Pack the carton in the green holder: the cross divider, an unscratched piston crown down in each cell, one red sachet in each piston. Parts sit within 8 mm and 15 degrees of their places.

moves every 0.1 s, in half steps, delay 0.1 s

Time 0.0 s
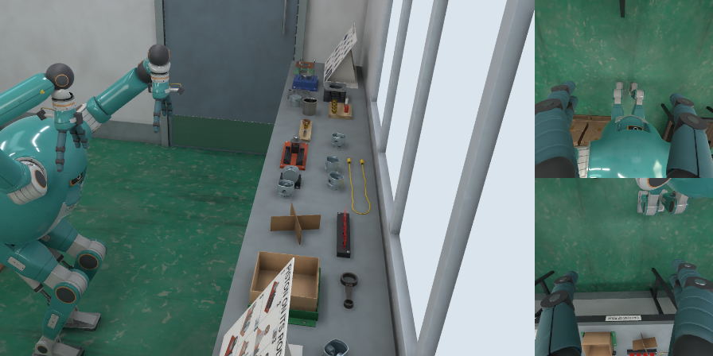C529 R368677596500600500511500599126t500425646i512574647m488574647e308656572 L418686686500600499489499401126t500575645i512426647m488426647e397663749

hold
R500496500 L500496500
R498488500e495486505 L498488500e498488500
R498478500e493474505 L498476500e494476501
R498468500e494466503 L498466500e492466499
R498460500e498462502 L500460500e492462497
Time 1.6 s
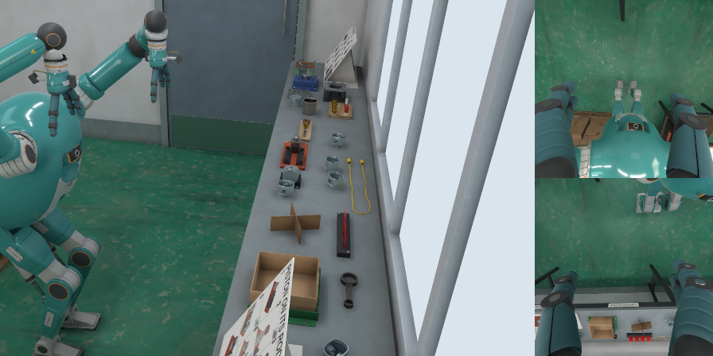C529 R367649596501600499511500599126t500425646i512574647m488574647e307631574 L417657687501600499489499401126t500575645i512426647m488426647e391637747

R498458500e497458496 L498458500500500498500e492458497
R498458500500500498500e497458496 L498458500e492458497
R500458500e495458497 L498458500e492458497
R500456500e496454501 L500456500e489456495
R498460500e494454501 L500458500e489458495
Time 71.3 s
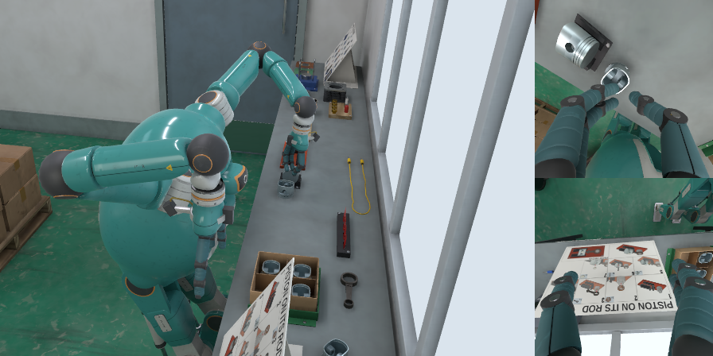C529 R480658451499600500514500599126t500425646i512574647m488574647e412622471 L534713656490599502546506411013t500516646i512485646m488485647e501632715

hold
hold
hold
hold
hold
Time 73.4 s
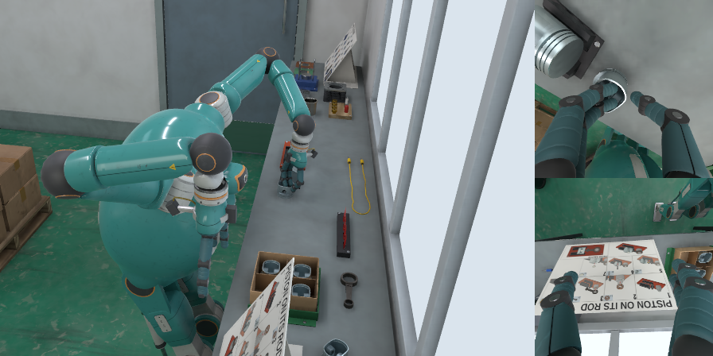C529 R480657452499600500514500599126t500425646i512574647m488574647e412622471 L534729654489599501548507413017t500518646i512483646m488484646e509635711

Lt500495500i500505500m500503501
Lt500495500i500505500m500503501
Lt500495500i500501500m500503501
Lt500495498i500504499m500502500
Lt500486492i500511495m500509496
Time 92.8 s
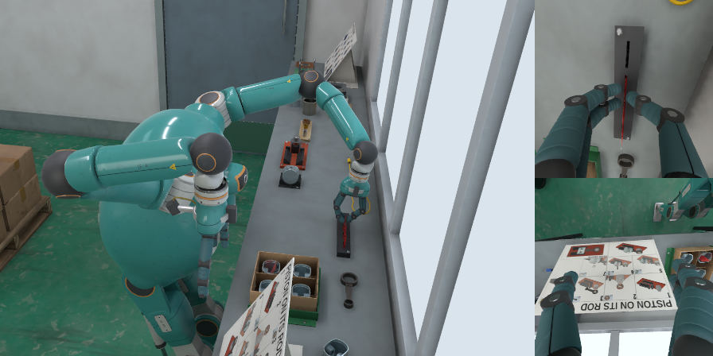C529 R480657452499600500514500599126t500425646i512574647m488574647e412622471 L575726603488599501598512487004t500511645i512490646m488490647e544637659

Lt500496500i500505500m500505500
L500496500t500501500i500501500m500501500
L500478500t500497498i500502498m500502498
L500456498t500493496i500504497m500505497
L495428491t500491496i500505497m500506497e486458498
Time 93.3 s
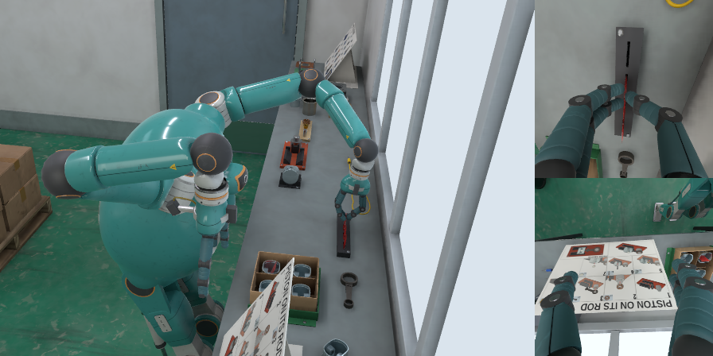C529 R480657452499600500514500599126t500425646i512574647m488574647e412622471 L575723603488599501598512487000t500509645i512493646m488493646e543636659

L485414476500500502500i500505498
L469426448t500493497
L455458421501500504500
L449478406
L444492405500498502500
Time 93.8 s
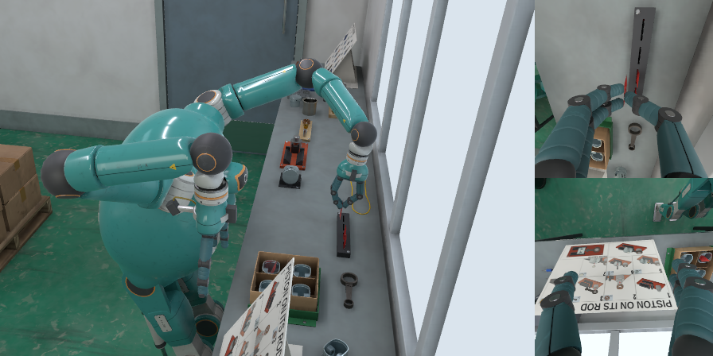C529 R480657452499600500514500599126t500425646i512574647m488574647e412622471 L567706590486599501598514487000t500508644i512493646m488493646e541627654

L442498405501498504500
L444500403
L446500402500500502500e490498417
L444500403500500502500
L442502403500500502500
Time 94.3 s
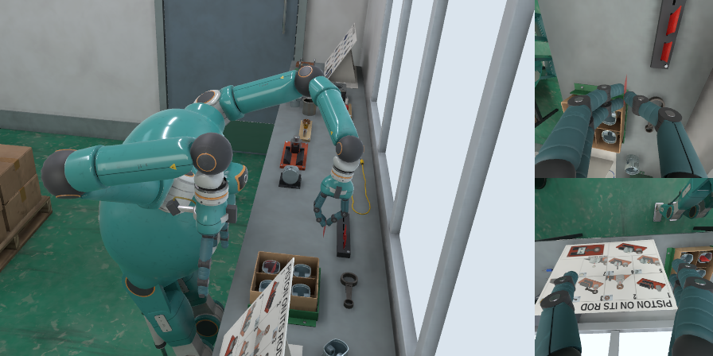C529 R480657452499600500514500599126t500425646i512574647m488574647e412622471 L551706564484599502598516488000t500508644i512493646m488493646e540626633

L444500405498500502500
L449504412498498502500
L455508421498498502500
L465512440500500502500
L478512461
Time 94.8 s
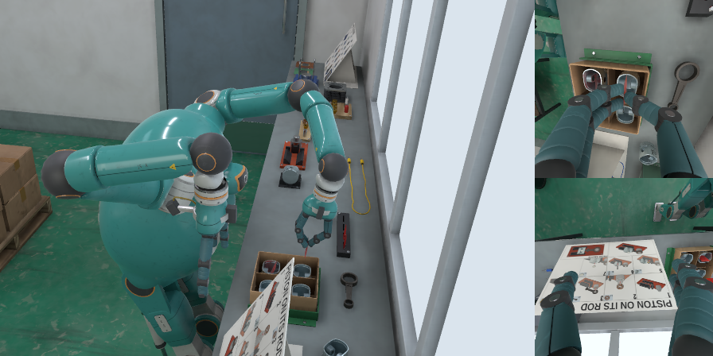C529 R480657452499600500514500599126t500425646i512574647m488574647e412622471 L537707540481598502598519489000t500508644i512493646m488493646e534629612

L489506481
L497502496498500500500
hold
hold
L506518501
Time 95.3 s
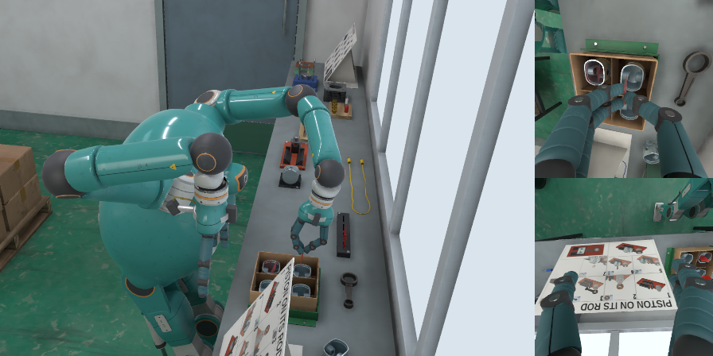C529 R480657452499600500514500599126t500425646i512574647m488574647e412622471 L535708537481598502597519488000t500508644i512493646m488493646e532632607

L510538501
L508554501
L504556501
L500548502
L500534500
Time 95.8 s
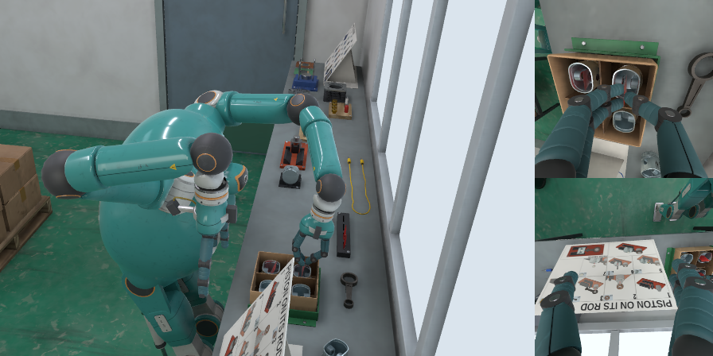C529 R480657452499600500514500599126t500425646i512574647m488574647e412622471 L537720537481598502597519488000t500508644i512493646m488493646e534638606

L500524500
L500520500
L500512500502500500500
hold
hold
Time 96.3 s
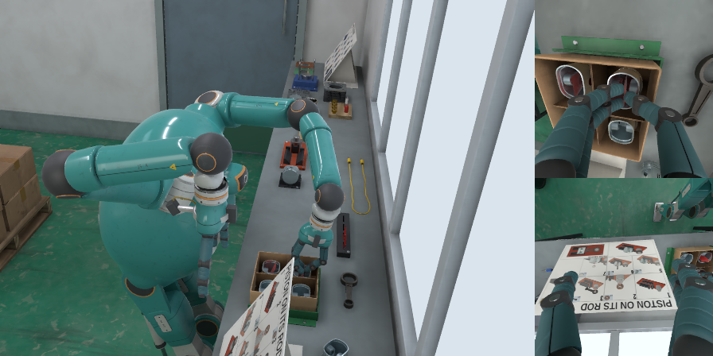C529 R480657452499600500514500599126t500425646i512574647m488574647e412622471 L537725537481598502597519489000t500508644i512493646m488493646e534642605

Lt500495498i500504499m500504498
Lt500498499i500501499m500501499
Lt500501500i500499500m500499500
Lt500502500i500498500m500498500
hold
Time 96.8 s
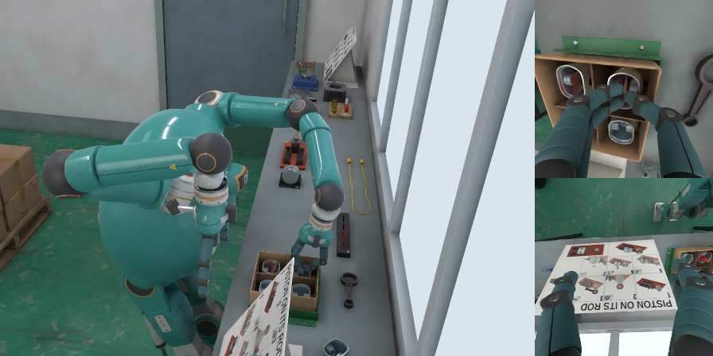C529 R480657452499600500514500599126t500425646i512574647m488574647e412622471 L537725537481598503597519489000t500509645i512492646m488492646e534642604

hold
L500498500
L500488502t500501500i500499500m500498500
L503476506i500498500
L509460519t500501501
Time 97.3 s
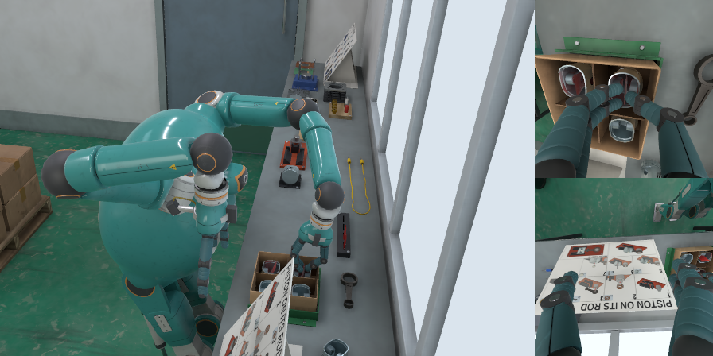C529 R480657452499600500514500599126t500425646i512574647m488574647e412622471 L537723537481598503597519489003t500511645i512490646m488490646e534641605

L517450538t500501501m500499501
L529456565500500498500
L538472588499500496500m500499500e519456580
L542488599e520466588
L544496601500500498500e518478588
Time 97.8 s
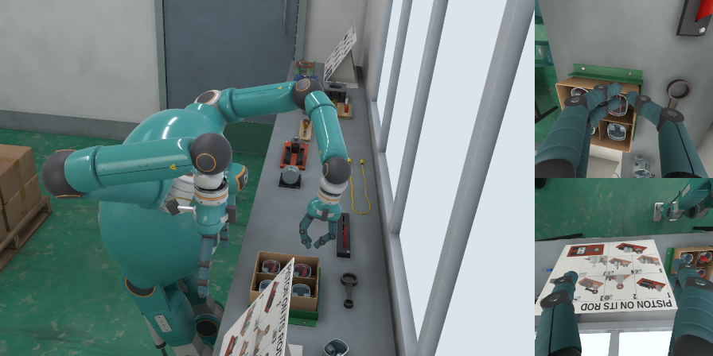C529 R480657452500600500514500599126t500425646i512574647m488574647e412622471 L544713553483599502598517489006t500512646i512489646m488489647e538631618

L545502603e514486587
L544498601499502496500e508486586
L542502601e506494586
L542502599502500498500e501496581
L541502593502500498500e496496573
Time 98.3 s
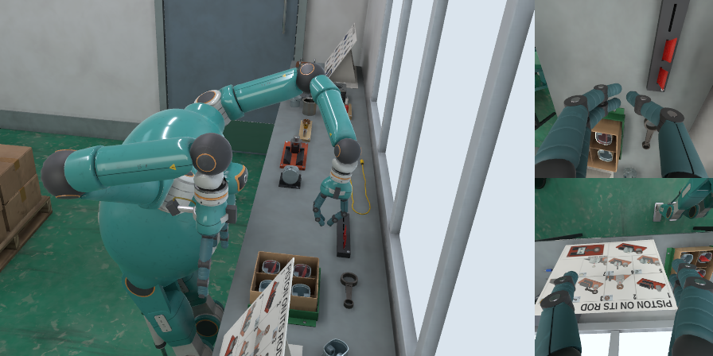C529 R480657452499600500514500599126t500425646i512574647m488574647e412622471 L557713581486599501598514488006t500512646i512489646m488489646e541627643

L536504582500502498500
L527506561500500498500
L518506540502500498500
L509502519
hold
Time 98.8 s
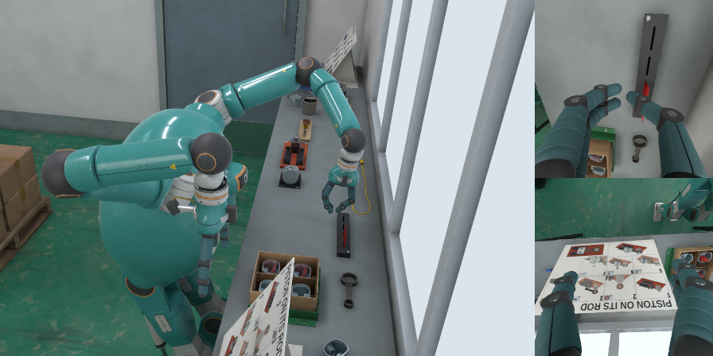C529 R480657452499600500514500599126t500425646i512574647m488574647e412622471 L564714598488599502598512487006t500512646i512489646m488489646e540627658

hold
hold
hold
B505495500
B513488500
L503502495 B517484499
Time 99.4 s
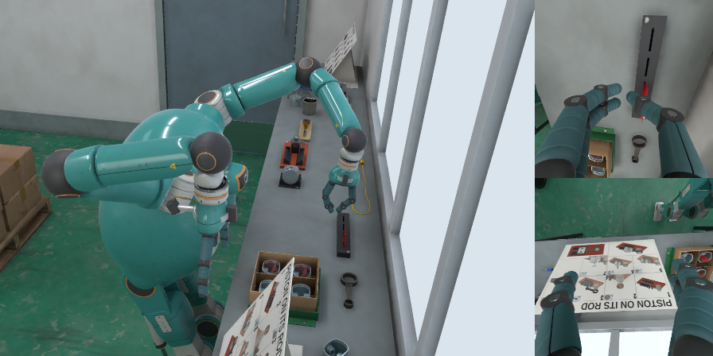C529 R481657451500600499514501599126t500425646i512574647m488574647e413622470 L565714597488599502598512487006t500512646i512489646m488489646e541627658

B515487499
B507494500
hold
hold
hold
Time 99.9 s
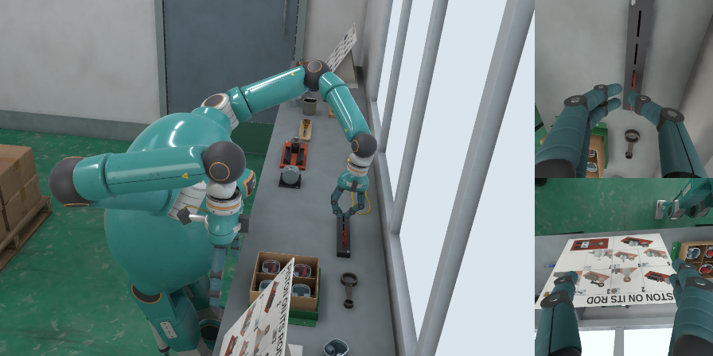C529 R485657446499600500514500599126t500425646i512574647m488574647e418622464 L570714592488599502598512487006t500512646i512489646m488489646e546627652

hold
hold
hold
hold
hold
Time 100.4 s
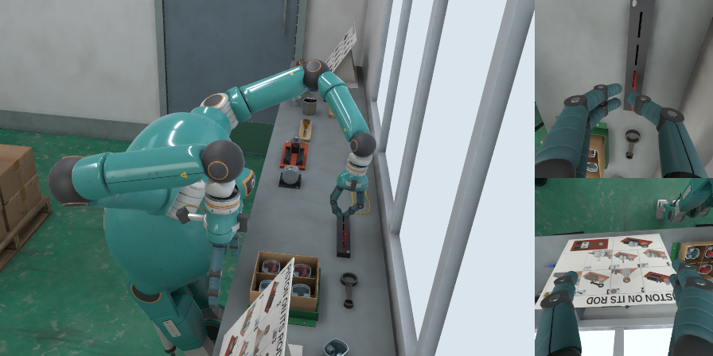C529 R485657446499600500514500599126t500425646i512574647m488574647e417622464 L570714592488599502598512487006t500512646i512489646m488489646e545627652

hold
L510518497t500503500i500497500m500497500
L518536498
L518544498t500503500
L516542498
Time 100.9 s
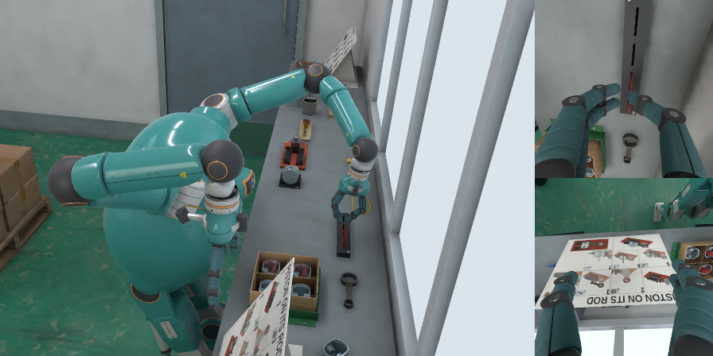C529 R485657446499600500514500599126t500425646i512574647m488574647e417622464 L572719591488599502598512487011t500515646i512487646m488486646e547629651

L508536499
L502526500
L500514500
hold
hold
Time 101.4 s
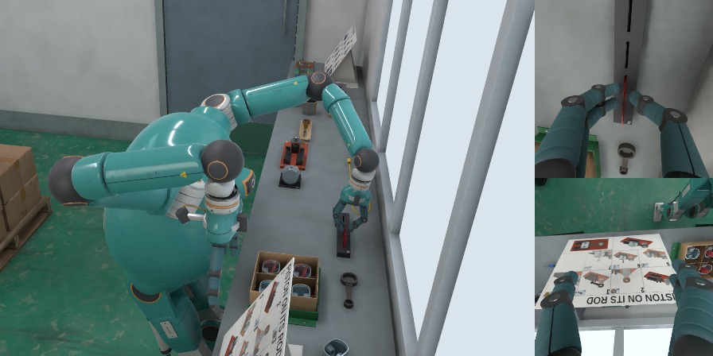C529 R485657446499600500514500599126t500425646i512574647m488574647e417622464 L574726591488599502598512487013t500516646i512486646m488486646e549635649

Lt500495500i500503500m500504500
Li500504500
Lt500495500m500505500
Lt500495500i500504500m500505500
Lt500495500i500504500m500505500
Lt500495500i500504500m500505500
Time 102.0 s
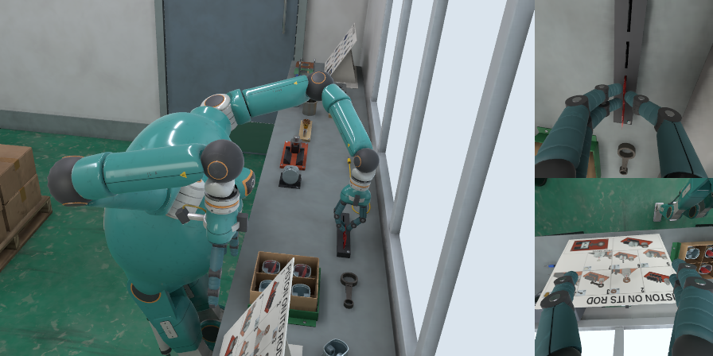C529 R485657446499600500514500599126t500425646i512574647m488574647e417622464 L574726591488599502598512487001t500509646i512491646m488491647e549635649

Lt500499499i500501500m500501500
Lt500496497i500502498m500503498
Lt500492496i500505498m500505497
Lt500490496i500506498m500506497
L500498500t500491496i500506498
L500480500m500506497
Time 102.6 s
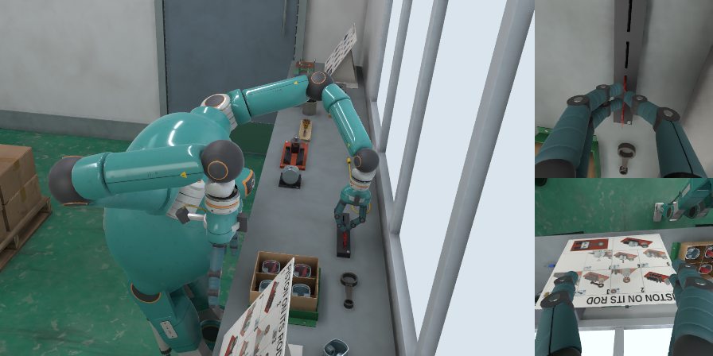C529 R485657446499600500514500599126t500425646i512574647m488574647e417622464 L574726591488599502598512487000t500507645i512492646m488493646e549635649

L500458498
L495432493
L486418484500500502500
L466426460
L449450438501500504500
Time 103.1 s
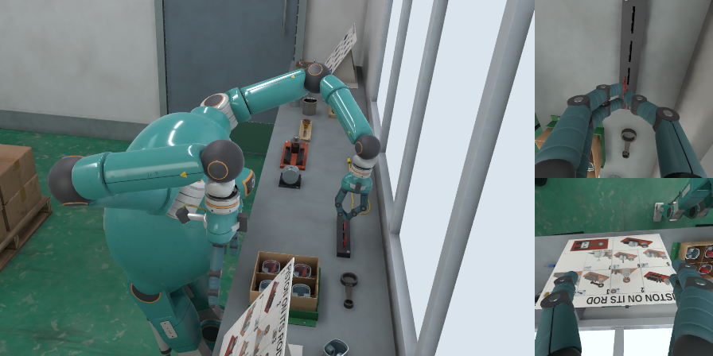C529 R485657446499600500514500599126t500425646i512574647m488574647e417622464 L572713589488599502598512487000t500507645i512492646m488492646e546628650

L439474424e493474447
L434490420
L432498419500500502500
L434500418
L434500418
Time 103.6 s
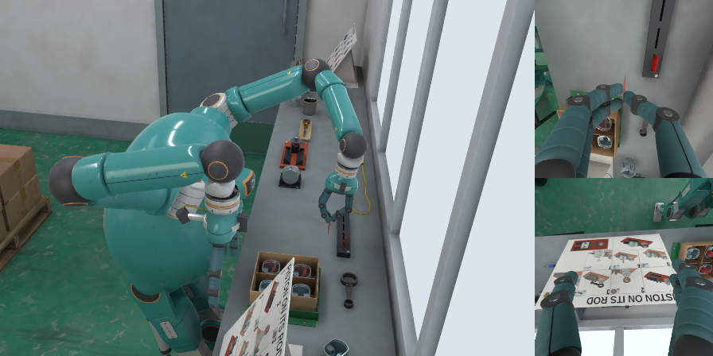C529 R485657446499600500514500599126t500425646i512574647m488574647e417622465 L556706570486599502598514487000t500507645i512492646m488492646e544622636

L434500418498500502500
L432500419499500504500
L432500420
L434500420500498502500
L432500419
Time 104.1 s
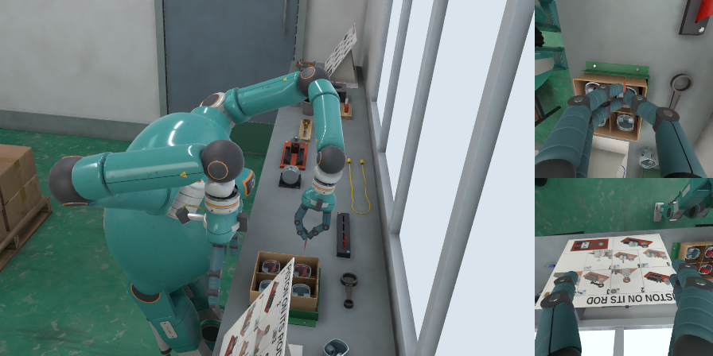C529 R485657446499600500514500599126t500425646i512574647m488574647e417622465 L537706548484599502598517487000t500507645i512492646m488492646e540622616

L432500419500500502500
L434502420e461508425
L439506426498500502500
L447508435t500493497i500507497m500506498
L461510453
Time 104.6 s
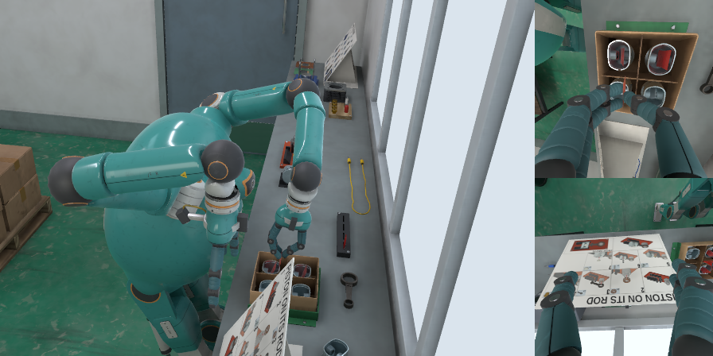C529 R485657446499600500514500599126t500425646i512574647m488574647e417622465 L518706526482598503598518488000t500507645i512492646m488492646e531625596

L478510471
L490506487
L497502496
hold
hold
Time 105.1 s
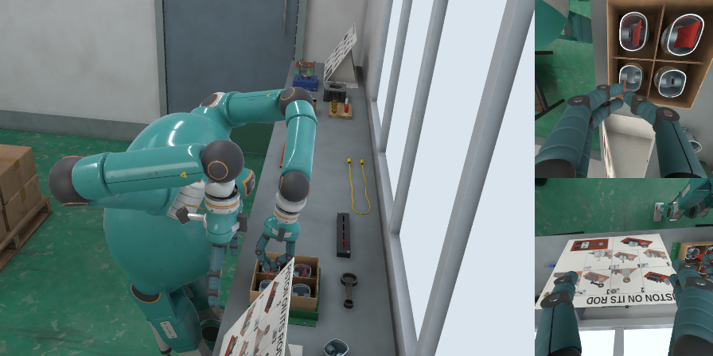C529 R485657446499600500514500599126t500425646i512574647m488574647e417622465 L512708519481598502597519488000t500507645i512492646m488492646e527627589

L506518501500500502500
L512538500
L510554501
L504558499
L500548500
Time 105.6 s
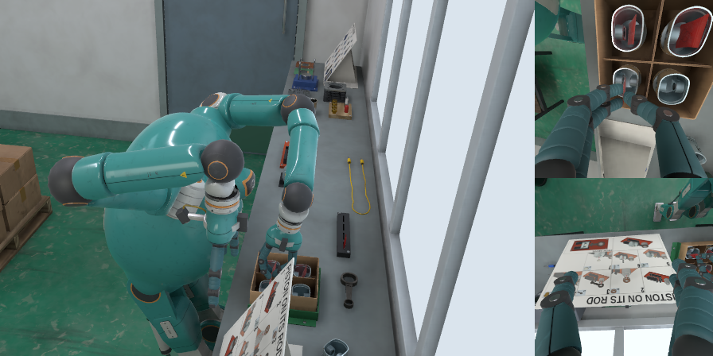C529 R486657446499600500514500599126t500425646i512574647m488574647e417622465 L514717519480598502597520488000t500507645i512492646m488492646e528632588

L500534500
L500524500
L500520500
hold
L500504500
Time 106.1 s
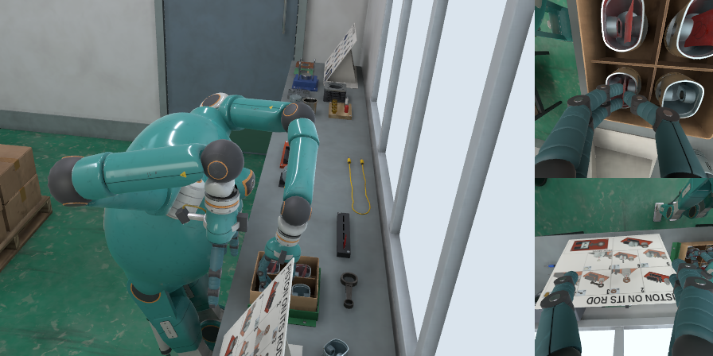C529 R485657446499600500514500599126t500425646i512574647m488574647e417622465 L514725519481598502597520488000t500507645i512492646m488492646e529637586

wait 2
Lt500496499i500503499m500503499
Lt500499500i500500501m500501500
Lt500501500i500498500m500498500
Lt500503500i500497500m500497500
hold
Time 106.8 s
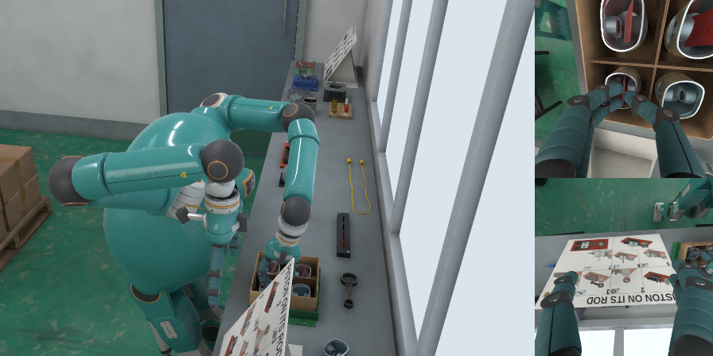C529 R485657446499600500514500599126t500425646i512574647m488574647e417622465 L514725519481598502597520488001t500508646i512490647m488491647e529638586

Lm500498500
Lt500502500i500501500m500499500
Lt500502500
L500494500t500502500
L500482502t500502500
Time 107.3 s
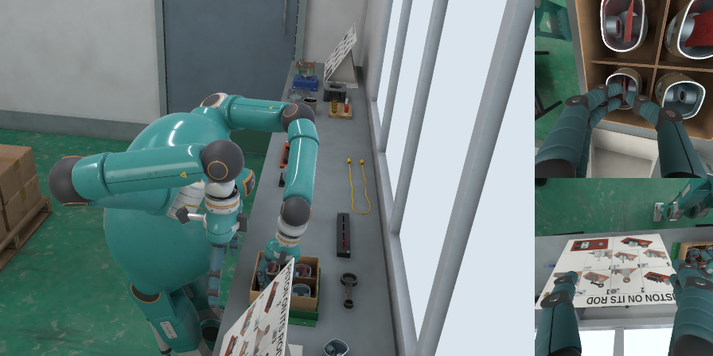C529 R485657446499600500514500599126t500425646i512574647m488574647e417622465 L514725519481598502597520488004t500510645i512490647m488489647e529638586

L510464511t500502500
L522450525t500501500i500499500
L541450545
L560466566500500498500
L572482581
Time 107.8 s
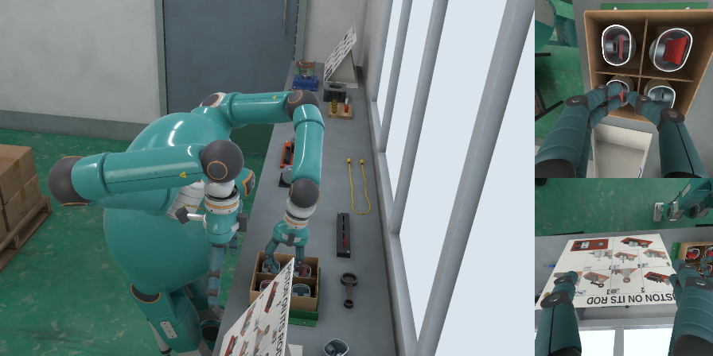C529 R485657445499600500514500599126t500425646i512574647m488574647e417622465 L521715526481598502597519488006t500512645i512489647m488489647e532631593

L572494585502500498500
L574500585502500498500
L574500585500502498500
L574500585500502498500
L572500585501500496500
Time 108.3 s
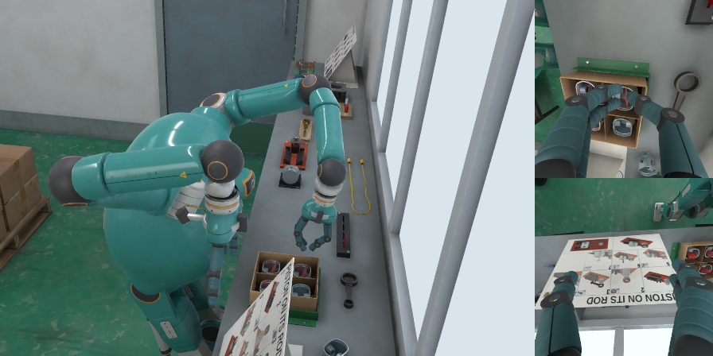C529 R485657446499600500514500599126t500425646i512574647m488574647e417622465 L541713549483599502598517487006t500512645i512489647m488489647e542626614

L572500585e512494569
L574502585500500498500e509498567
L572506581500500498500e509504563
L565514574
L553518559502500498500
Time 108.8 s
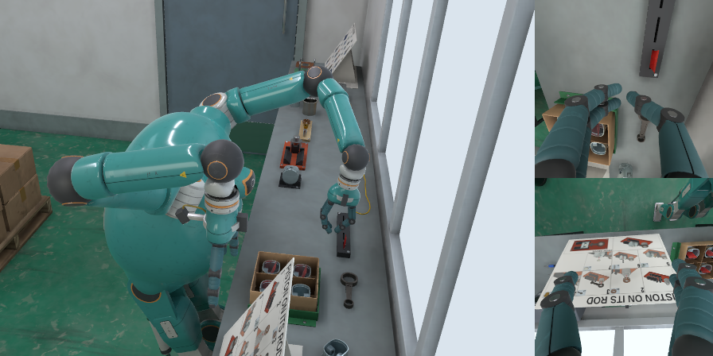C529 R485657446499600500514500599126t500425646i512574647m488574647e417622464 L561714571486599501598514487006t500512645i512489647m488489647e546626634

L536518539
L517516522500500498500
L507508507
hold
hold
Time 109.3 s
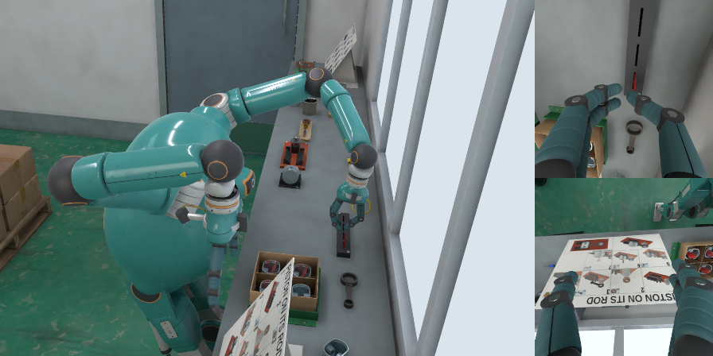C529 R485657446499600500514500599126t500425646i512574647m488574647e417622464 L568718579487599501598513487006t500512645i512489647m488489647e547629641

hold
L510510497t500503500i500496500m500497500
L518522496502502498500
L516530498i500497500
L510530499
L504526499
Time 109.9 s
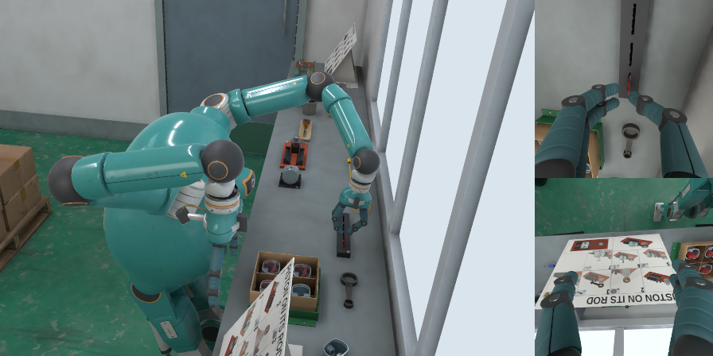C529 R486657446499600500514500599126t500425646i512574647m488574647e417622464 L571722578488599502598512487012t500515645i512486647m488486647e548632638

L502522500
L500512500
hold
hold
hold
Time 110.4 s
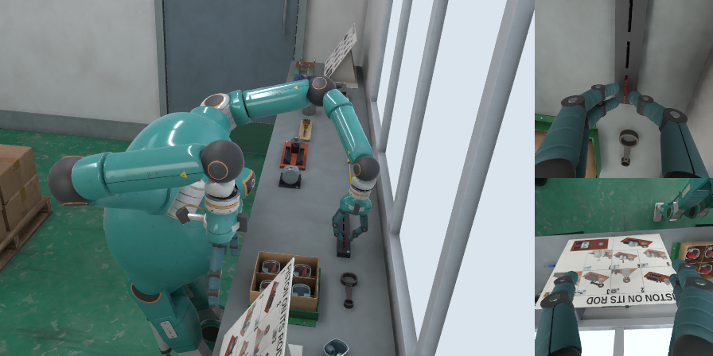C529 R485657446499600500514500599126t500425646i512574647m488574647e417622464 L572726578488599502598512487012t500515645i512485647m488486647e549635638

Lt500495500i500505500m500505500
hold
Lt500495500i500505500m500505500
Lt500495500i500505500m500506500
Lt500495500i500505500m500506500
Lt500498500i500503500m500502500
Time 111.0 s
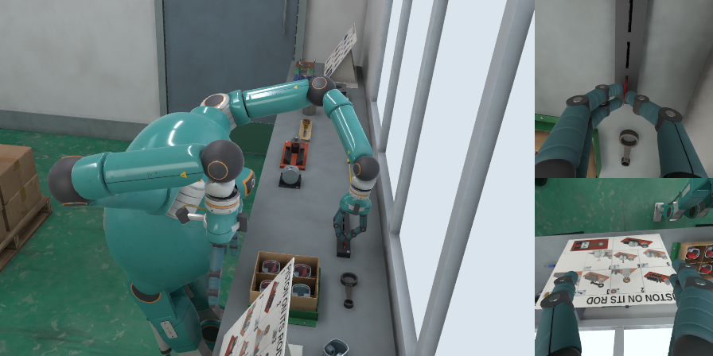C529 R485657446499600500514500599126t500425646i512574647m488574647e417622464 L572726578488599502598512487001t500509645i512491647m488491647e549635638

Lt500497498i500502498m500502498
Lt500494496i500504497m500505497
Lt500491496i500506497m500507497
Lt500492496m500506497
L500490500
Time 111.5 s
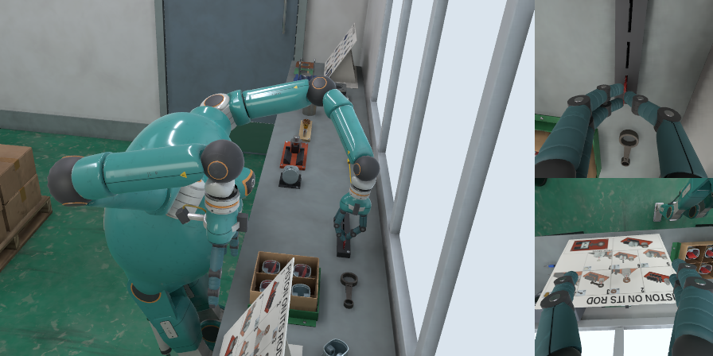C529 R485657446499600500514500599126t500425646i512574647m488574647e417622464 L572726578488599502598512487000t500508645i512492646m488493647e549635638

L500470500
L497442496t500493497
L494418489
L481418468500500502500
L464440440501498504500
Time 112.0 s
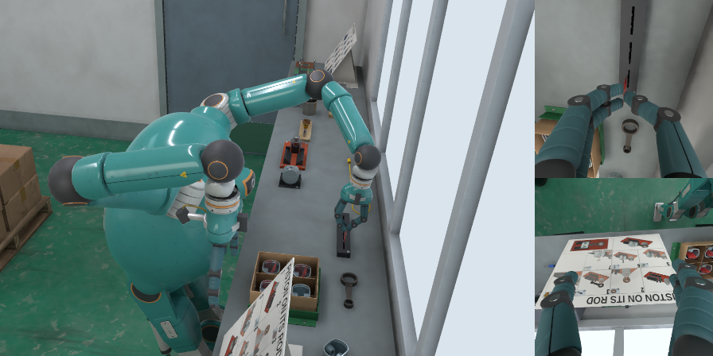C529 R486657446499600500514500599126t500425646i512574647m488574647e417622464 L571715577488599502598512487000t500508645i512492646m488493646e547629639

L451466420
L447484410500500502500
L445494407501500504500e485498423
L443498407
L443500409
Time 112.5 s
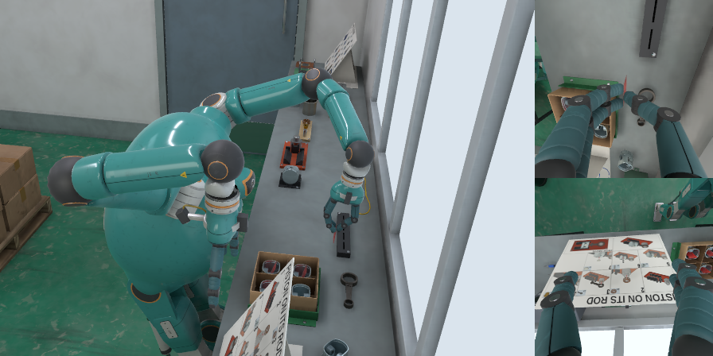C529 R486657446499600500514500599126t500425646i512574647m488574647e417622464 L558705557485599503598515487000t500508645i512492646m488493646e544625623

L445500409498500502500
L445500409
L443502409501498504500
L446504413
L451508420498500502500
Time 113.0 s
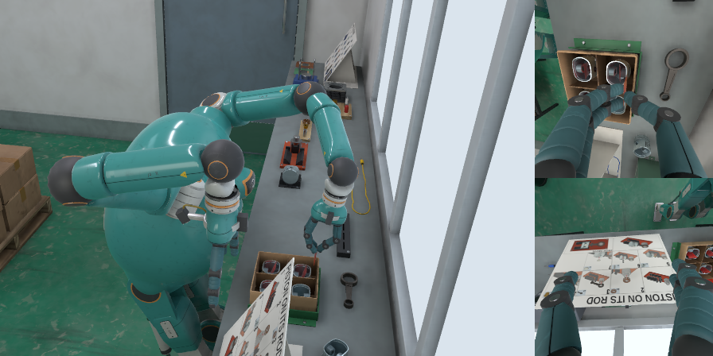C529 R486657446499600500514500599126t500425646i512574647m488574647e417622464 L542706532483598503598518488000t500508645i512493646m488493646e537629601

L461510435
L474510457
L487508478500500500500
L495504491
hold
